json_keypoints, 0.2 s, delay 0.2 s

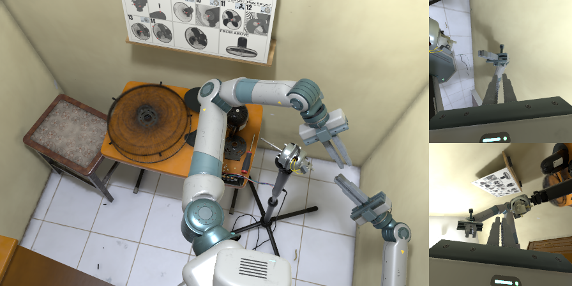R 548 164 1029, -28 90 32, -61 9 -79, 6. L 527 175 1177, 21 -69 -70, 77 -32 55, 13. Base. Camera -14 -29 2259, 21 39 -90, 85 -52 -3
{"right": {"points": [582.3, 55.1, 990.0, 556.0, 162.4, 1038.7, 540.2, 164.6, 1018.4]}, "left": {"points": [500.8, 257.3, 1260.8, 539.1, 169.7, 1186.4, 513.9, 180.4, 1168.1]}, "base": [0.0, 0.0, 0.000]}

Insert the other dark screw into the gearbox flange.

{"right": {"points": [600.2, 104.5, 976.2, 559.9, 217.6, 988.2, 546.8, 212.3, 966.6]}, "left": {"points": [500.6, 256.7, 1261.1, 538.9, 169.1, 1186.7, 513.7, 179.8, 1168.4]}, "base": [0.0, -0.1, 0.000]}
